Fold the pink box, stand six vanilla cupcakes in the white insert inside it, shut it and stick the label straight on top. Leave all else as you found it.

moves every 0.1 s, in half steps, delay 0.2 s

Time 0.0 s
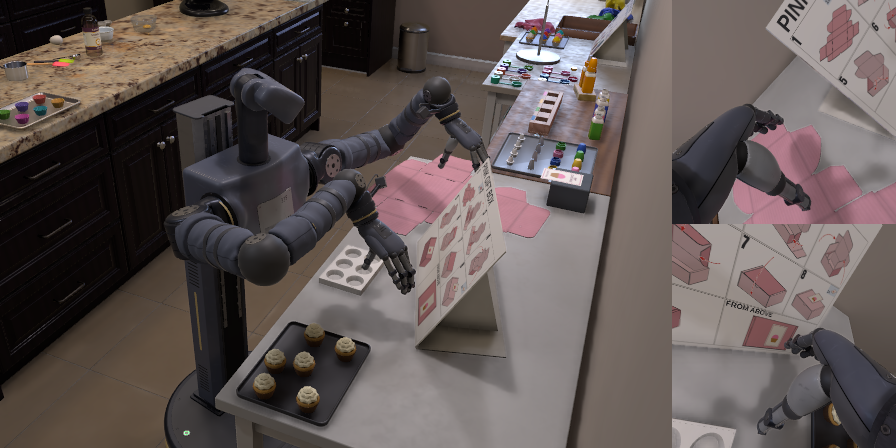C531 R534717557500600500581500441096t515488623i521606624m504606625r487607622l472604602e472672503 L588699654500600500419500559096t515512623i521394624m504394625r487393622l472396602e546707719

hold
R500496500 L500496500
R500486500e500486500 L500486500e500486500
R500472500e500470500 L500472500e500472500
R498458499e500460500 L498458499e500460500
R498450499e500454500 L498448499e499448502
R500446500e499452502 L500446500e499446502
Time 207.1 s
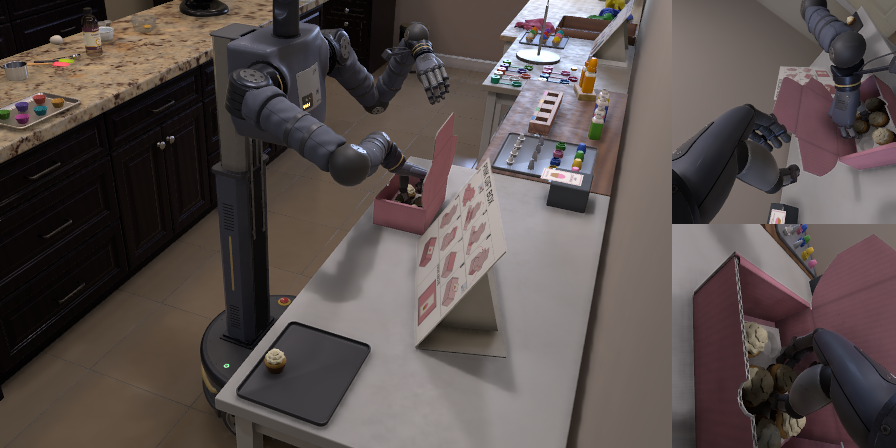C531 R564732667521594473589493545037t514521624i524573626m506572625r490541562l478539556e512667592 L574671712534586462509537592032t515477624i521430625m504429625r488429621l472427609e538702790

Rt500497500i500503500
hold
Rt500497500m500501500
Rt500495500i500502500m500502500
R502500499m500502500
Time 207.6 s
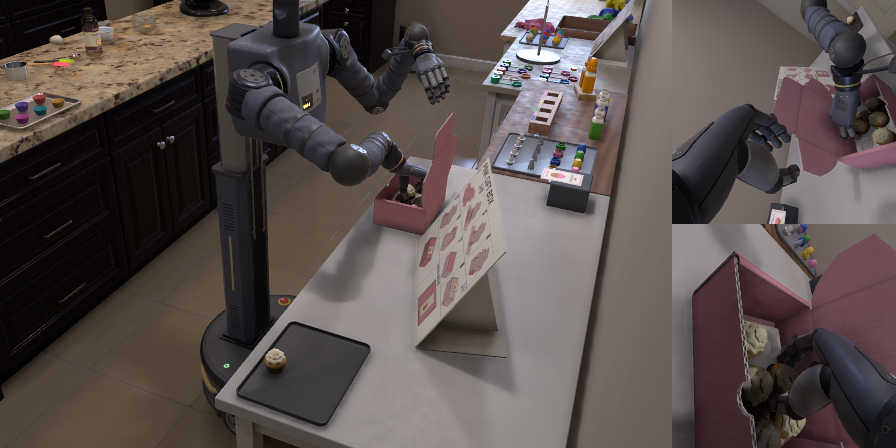C531 R564732666521594473589493545042t513518624i524576626m506575625r490541562l478539556e512667592 L574671712534586462509537592032t515477624i521430625m504429625r488429621l472427609e538702790

Rt501496500
Rt501497500
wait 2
R499494498
R497468499e505474497
R496438500t501501501i500501500m500501500r500500501l500500501e507454493
R482416497t501502501r500500502l500500502
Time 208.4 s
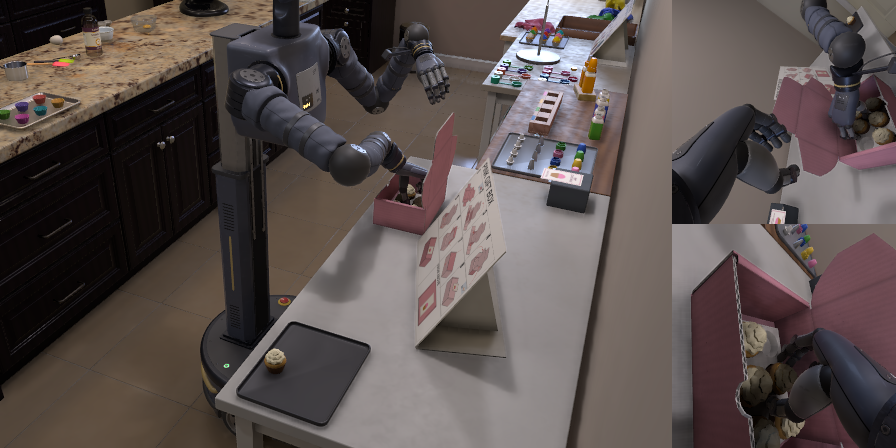C531 R564731666521594473589493545049t514513624i524578626m506577625r490541562l478539556e512665592 L574671712534586462509537592032t515477624i521430625m504429625r488429621l472427609e538702790

R466412490499500503500t501502500
R462436472500502504500r500500502l500500502
R464468452501504509500
R464486438500506512500r500500502l501500501e455474453
R463488429500506512500r500499501l501500501e443470446
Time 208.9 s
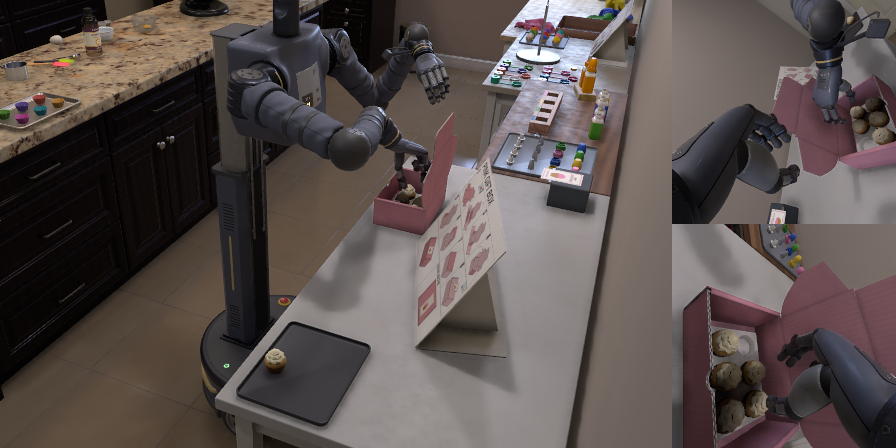C531 R558712662519594473590494544048t515515624i524579626m506578625r490541564l478539558e508654585 L574671712534586462509538592032t515477624i521430625m504429625r488429621l472427609e538702790

R460490424502506511500e428474441
R458490420503506512500
R458490416503506512500
R457492411500506512500
R457492407500506512500
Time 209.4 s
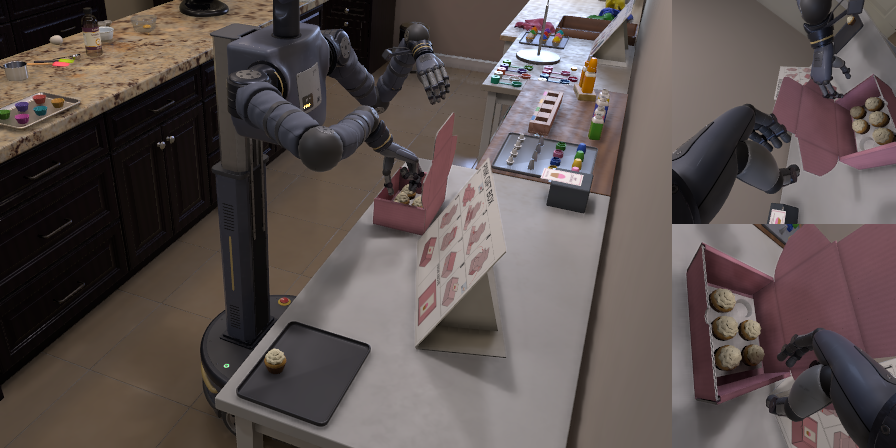C531 R548709645509596473592502540048t515515624i524579626m506578625r490540566l479539560e493649572 L574671712534586462509538592032t515477624i521430625m504429625r488429621l472427609e538702790

R456494405501506513500e389478465
R455494403503506512500e386478474
R455494403502506511500
R455494403500506512500
R455496403500506512500
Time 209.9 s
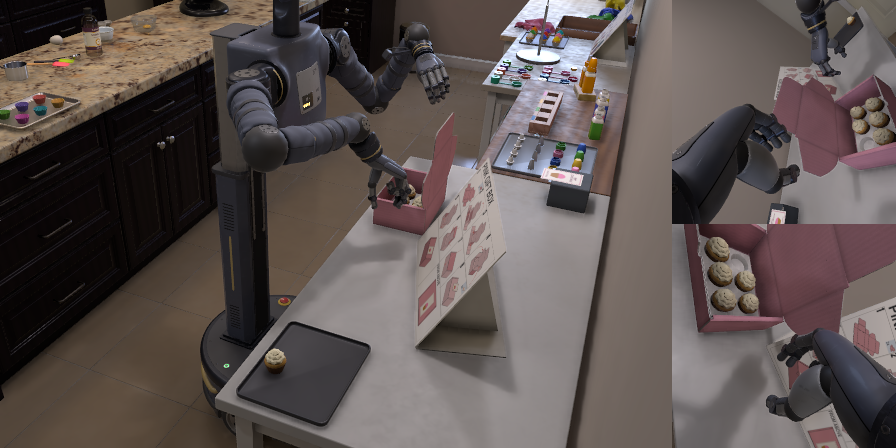C531 R536707620497597475593512535048t515515624i524579626m506578625r490540566l479539560e464644562 L574671712534586462509538592032t515477624i521430625m504429625r488429621l472427609e538702790

R455496403500506512500
R456496405502506511500t500499500i500501500m500502500
R455498408501506506500
R453500409502506499500
R451502408499506491500
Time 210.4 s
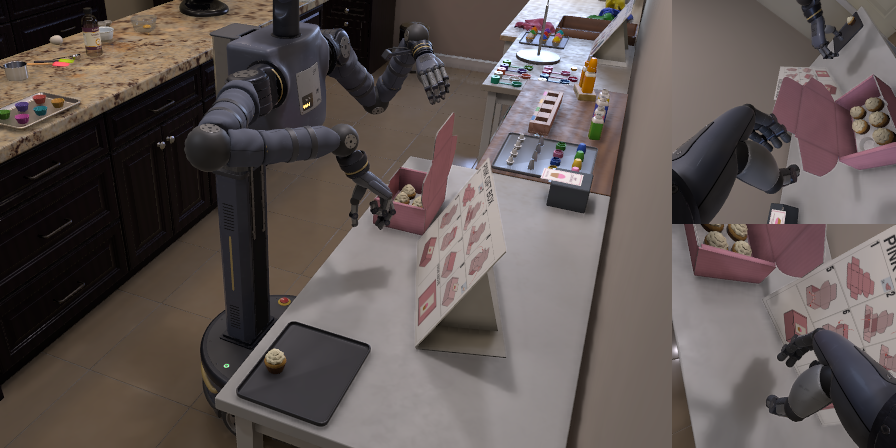C531 R523706594486596477593521530049t515515624i524579626m506579625r490540566l479539560e437644561 L574671712534586462509538592032t515477624i521430625m504429625r488429621l472427609e538702790

R450504407499506487500
R450506407499506484500
R449506405501506483500
R449506405499506484500e435514540
R449508405499506484500t500498500i500502500m500501500e446514535
